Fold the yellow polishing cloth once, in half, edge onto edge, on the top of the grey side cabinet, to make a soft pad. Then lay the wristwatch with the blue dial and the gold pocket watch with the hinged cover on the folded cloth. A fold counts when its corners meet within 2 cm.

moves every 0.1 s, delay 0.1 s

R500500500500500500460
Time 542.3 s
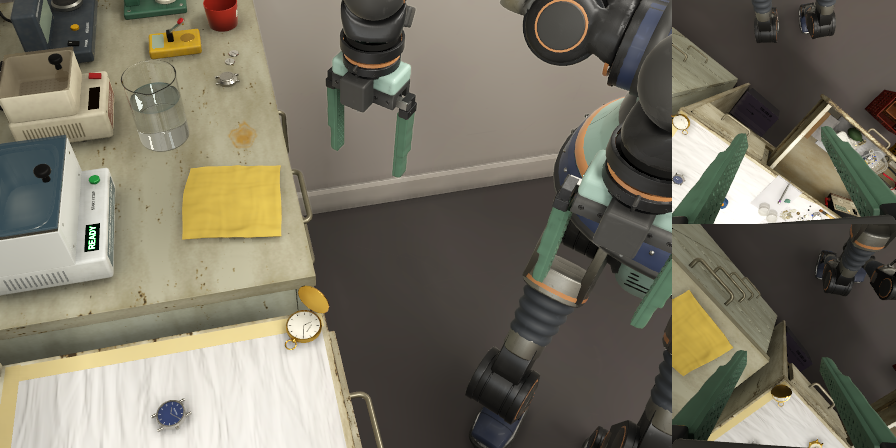C549 R509643403500600501584501445078e521575472 L556621334500600500584500446080e624573321

R498501502500499500460
R494504504500496500460
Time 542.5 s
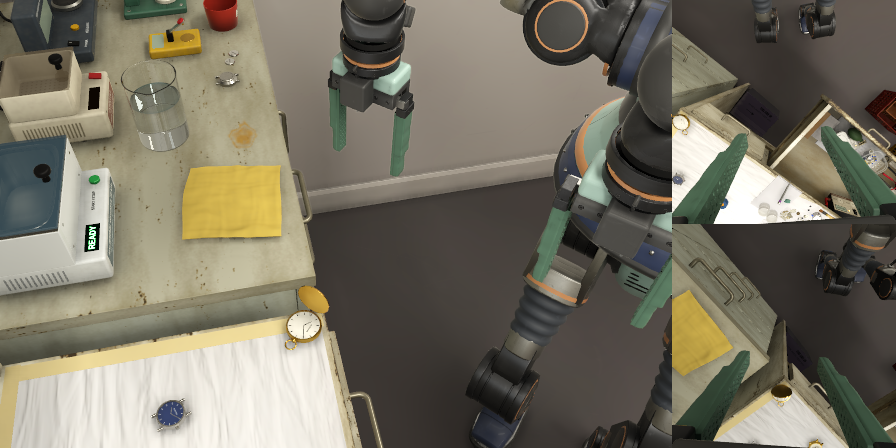C549 R508643403500600501584501446065e521575472 L556621334500600500584500446080e624573321

R486508508500492500463
R478512513500488500500
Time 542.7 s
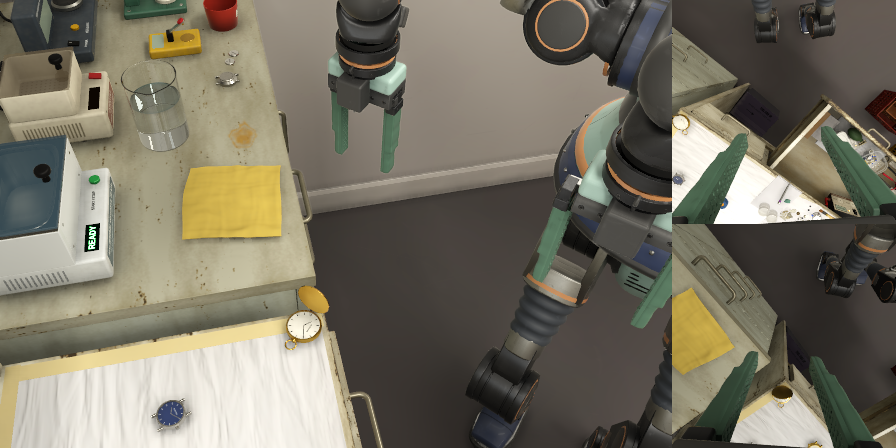C549 R506645405500600501587500451047e521577473 L556621334500600500584500446080e624573321

R471515518500484500500
R465518522500481501500
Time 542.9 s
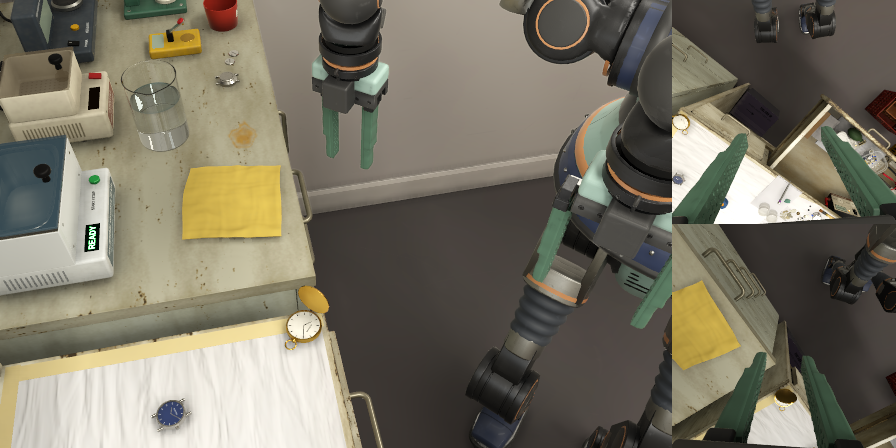C549 R499648408500600500592500462029e521580476 L556621334500600500584500446080e625573321

R463520523500479501500
R463520522500479500500
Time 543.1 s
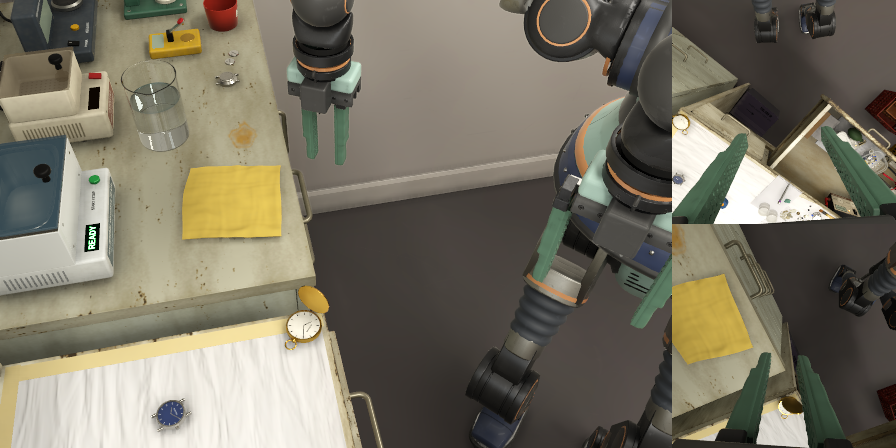C549 R491652413500600500597500476028e521582477 L556621334500600500584500446080e625573321

R465518521500480500500
R470516519500482501500
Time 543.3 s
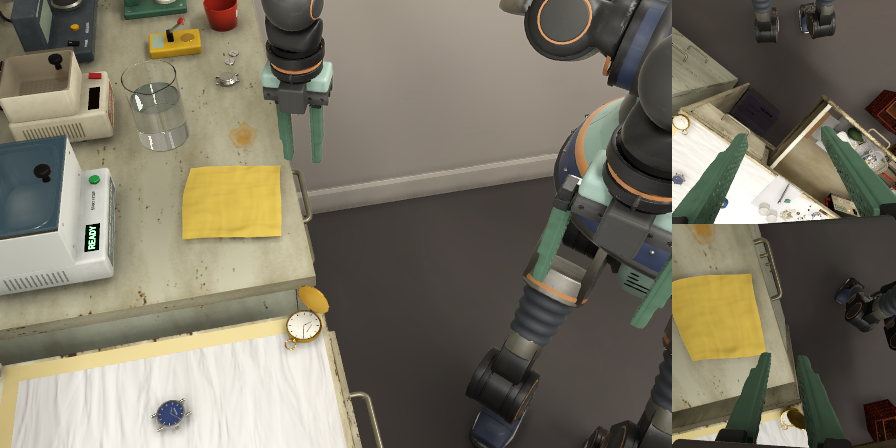C549 R484656418501600500600499491028e520585478 L556621334500600500584500446080e625573321

R477512515500486501500
R485508509501491501500
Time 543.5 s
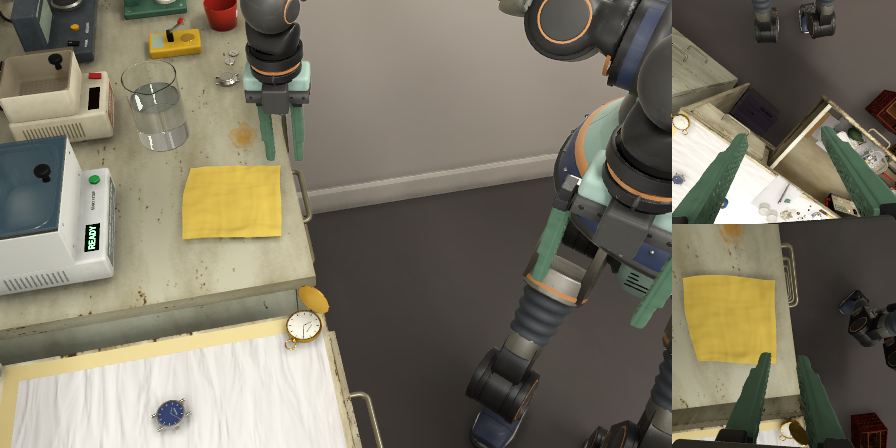C549 R478659421501600500600499502028e519586478 L556621334500600500584500446080e625573321

R492504504
R497502502500499500500
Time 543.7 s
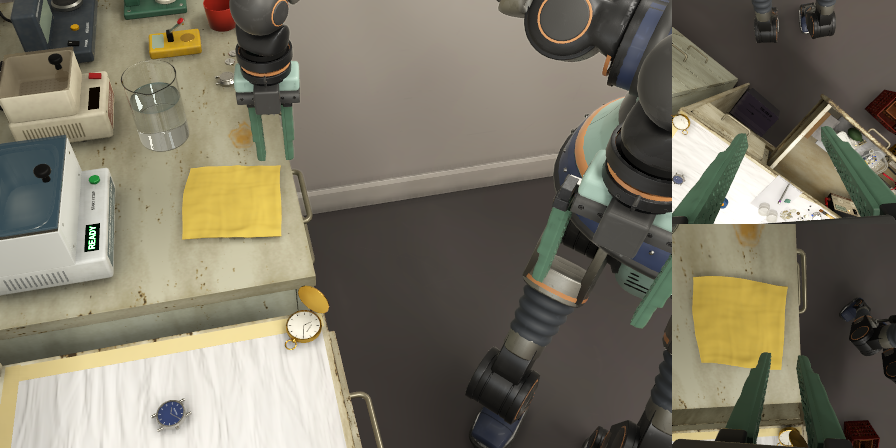C549 R476660422500600500600500506028e519587477 L556621334500600500584500446080e625573321

hold
hold
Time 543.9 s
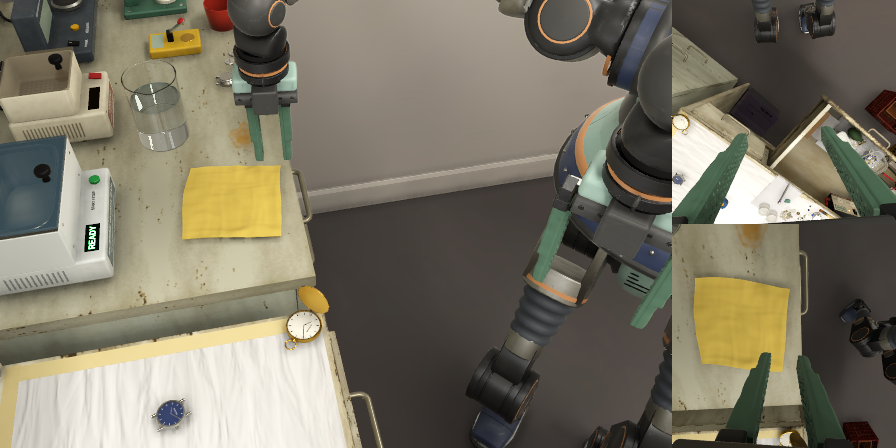C549 R476660422501600500600499506028e519587478 L556621334500600500584500446080e624573321

hold
hold
